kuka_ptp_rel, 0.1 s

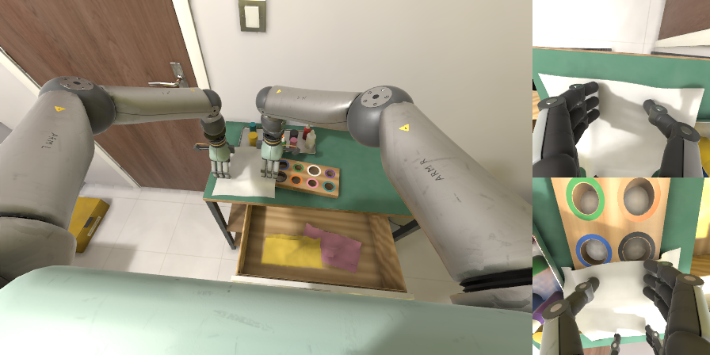R joints 89 -8 -120 51 -65 18 -21, 605 27 853, -1 0 -100, -100 10 1, 64, tips 0 -42 145, 23 40 147, 0 40 147, -23 40 147. L joints 88 26 -118 71 -62 8 -44, 607 220 825, -1 -1 -100, 100 -2 -1, 65, tips 0 42 145, 23 -40 146, 0 -40 147, -23 -40 147. Torso joints 776. Base. Head 5 56. Camera 128 8 1491, 55 5 -83, 9 -100 0

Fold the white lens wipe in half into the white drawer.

R: PTP_REL {A1 -0.14, A2 -0.02, A3 -0.06, A4 -0.09, A5 0.09, A6 -0.05, A7 -0.03}
R: GRIP(65.0)
L: PTP_REL {A1 -0.10, A2 -0.06, A3 -0.03, A4 -0.14, A5 0.08, A6 0.00, A7 -0.05}
L: GRIP(65.3)
